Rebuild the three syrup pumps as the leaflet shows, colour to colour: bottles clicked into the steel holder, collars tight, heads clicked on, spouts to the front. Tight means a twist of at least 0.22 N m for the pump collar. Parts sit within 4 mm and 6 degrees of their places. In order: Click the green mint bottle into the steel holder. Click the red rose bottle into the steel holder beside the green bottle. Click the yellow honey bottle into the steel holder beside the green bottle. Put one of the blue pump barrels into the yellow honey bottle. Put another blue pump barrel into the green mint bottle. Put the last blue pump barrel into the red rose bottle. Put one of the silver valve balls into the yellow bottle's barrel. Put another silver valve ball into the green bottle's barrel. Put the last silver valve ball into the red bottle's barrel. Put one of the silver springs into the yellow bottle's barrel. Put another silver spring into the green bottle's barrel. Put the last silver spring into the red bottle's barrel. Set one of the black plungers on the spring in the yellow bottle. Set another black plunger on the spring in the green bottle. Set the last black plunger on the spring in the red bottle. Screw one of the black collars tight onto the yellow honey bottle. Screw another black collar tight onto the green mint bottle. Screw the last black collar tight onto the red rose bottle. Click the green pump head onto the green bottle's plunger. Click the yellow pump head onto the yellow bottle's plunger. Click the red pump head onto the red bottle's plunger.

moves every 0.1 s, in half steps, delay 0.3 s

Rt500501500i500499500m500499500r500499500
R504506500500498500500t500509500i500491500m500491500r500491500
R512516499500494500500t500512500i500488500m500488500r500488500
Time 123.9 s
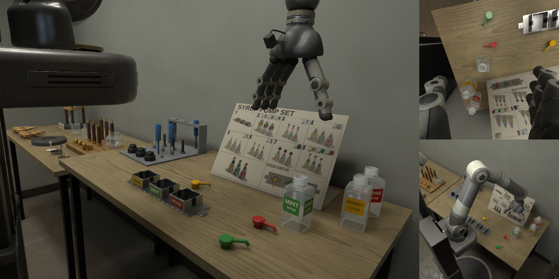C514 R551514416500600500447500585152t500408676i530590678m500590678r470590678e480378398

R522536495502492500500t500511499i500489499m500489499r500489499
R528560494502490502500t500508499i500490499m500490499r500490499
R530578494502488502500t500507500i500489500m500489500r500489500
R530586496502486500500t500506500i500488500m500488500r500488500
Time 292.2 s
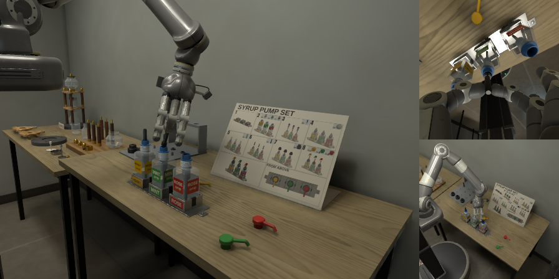C514 R472541458476597491518495402006t500482657i530594676m500512660r470594677e422412503

R498504500500500492500
R490502499503500484500
R488504499503500480500
R488506497503500478500
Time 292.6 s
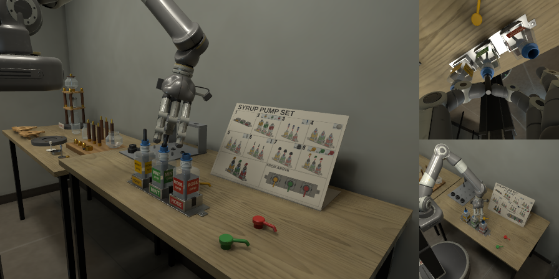C514 R472542458479597491518495402006t500482657i530594676m500512660r470594677e422412504

R492508498503500480500
R492508498503500484500
R492508498501500486500
R496508500501500490500
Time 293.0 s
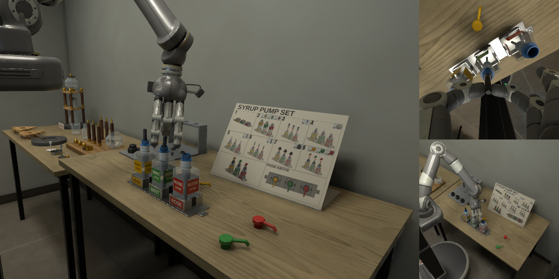C514 R470544457494600494517495402006t500482657i530594676m500512660r470594677e416407503

R498510500500500494500
R498510500
R500510500
R500508500
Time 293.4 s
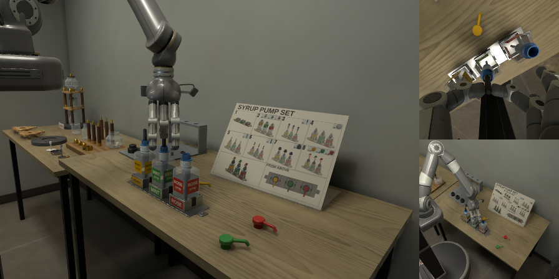C514 R469546457501600495517495402006t500482657i530594676m500512660r470594677e414406503

R500506500
hold
hold
R500500500t500504499m500492496
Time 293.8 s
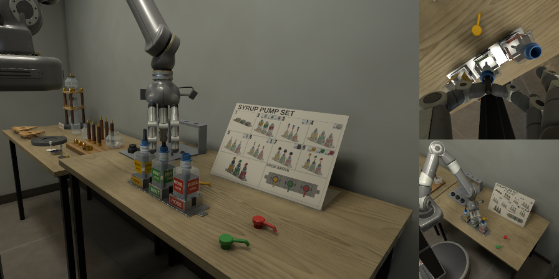C514 R469548457501600495517495402006t500482657i530594676m500512660r470594677e415407503

Rt500501499m500497498
R500500500500498500500t500499500m500501500
Rt500498500m500502500
Rt500497500m500503500
Rt500496500m500504500
Rt500492500i500513494m500510500r500514493
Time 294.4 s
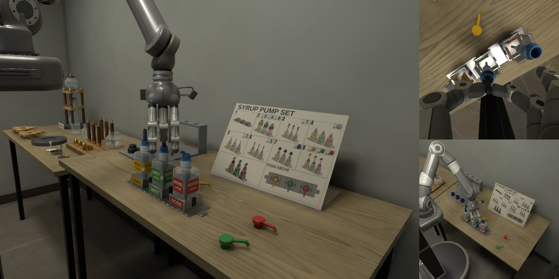C514 R469548457502600495517495402009t500481658i530594676m500513660r470594677e415406503

Rt500495500i500520489m500508500r500517491
Rr500517490
Ri500515490r500514490
R500496500i500511492r500512491
